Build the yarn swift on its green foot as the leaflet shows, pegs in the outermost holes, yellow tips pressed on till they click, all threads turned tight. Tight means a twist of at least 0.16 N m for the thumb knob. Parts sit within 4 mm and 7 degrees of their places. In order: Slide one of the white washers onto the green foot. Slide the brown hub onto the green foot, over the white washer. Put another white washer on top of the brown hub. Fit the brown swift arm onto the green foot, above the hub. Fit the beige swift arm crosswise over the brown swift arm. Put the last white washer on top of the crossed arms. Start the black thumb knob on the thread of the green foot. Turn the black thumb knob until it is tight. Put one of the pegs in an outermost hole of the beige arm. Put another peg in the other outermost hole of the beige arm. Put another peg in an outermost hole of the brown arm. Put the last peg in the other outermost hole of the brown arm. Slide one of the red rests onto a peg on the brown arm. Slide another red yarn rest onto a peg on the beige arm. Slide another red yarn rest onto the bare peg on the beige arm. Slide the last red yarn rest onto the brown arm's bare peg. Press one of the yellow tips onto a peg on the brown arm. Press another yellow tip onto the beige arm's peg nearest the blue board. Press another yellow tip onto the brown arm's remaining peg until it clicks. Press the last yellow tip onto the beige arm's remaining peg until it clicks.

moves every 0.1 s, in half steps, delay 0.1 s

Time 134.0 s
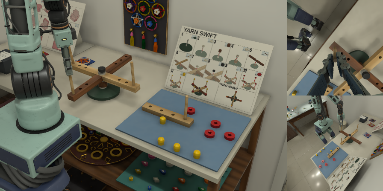C532 R426657549503600505465497594010e419533476

R500516498
R500516500
R500516500500500500500
R500516498
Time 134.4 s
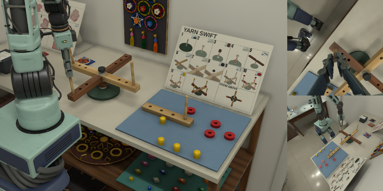C532 R426659549503600505465496594010e419533478

R502516498
R502518500
hold
hold
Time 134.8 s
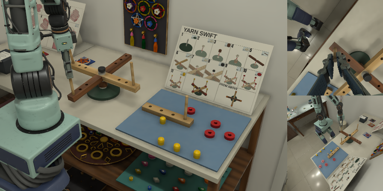C532 R426660548503600506465496593010e418533479

R500500500
hold
hold
R502506500
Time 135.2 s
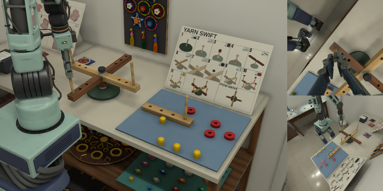C532 R426660548503600505465496593010e419533478

hold
hold
R504496504496500502500
R506488506494500502500
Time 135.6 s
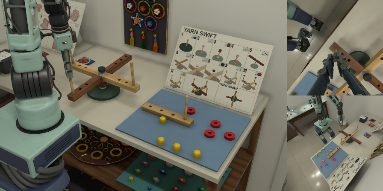C532 R426660548503600505465496593010e419533478

R507486508494500504500
R505484508496500502500
R504488506496500502500
hold
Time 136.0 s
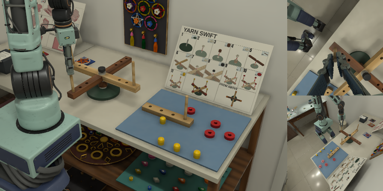C532 R427656550500600501465500594010e418533480

hold
R500498500500500500513
hold
hold
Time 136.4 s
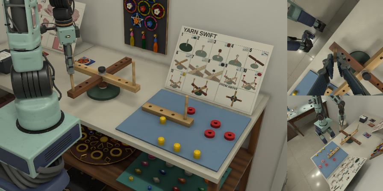C532 R427656550500600500465500594014e418533480

hold
hold
hold
R500478500
R506456498
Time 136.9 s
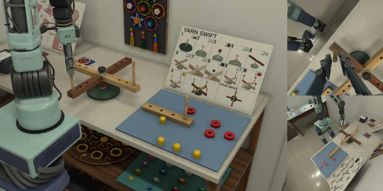C532 R427655550500600500465500594024e418533480

R537458490
R573474483500502498500
R593492480
R599502476500500498500
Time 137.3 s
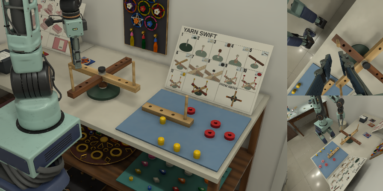C532 R437648548500600500465500594024e420533474

R601510475500500496500
R605512475502500496500
R603514475502500496500
R601514475500500496500
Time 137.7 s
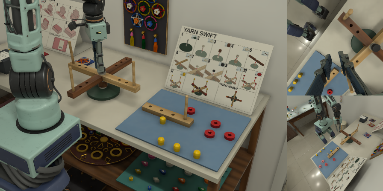C532 R459650543501600501465499594024e422533476

R603514477500500496500
R603514475500500494500
R601512475
R601512475500500496500
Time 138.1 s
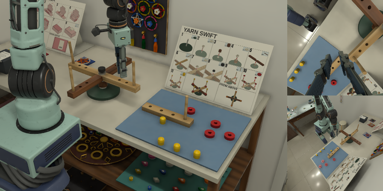C532 R481653538503600501465500594024e425534485

R605514475502500496500
R603514475502500496500e536520554
R601512475500500496500
R599512478500500494500
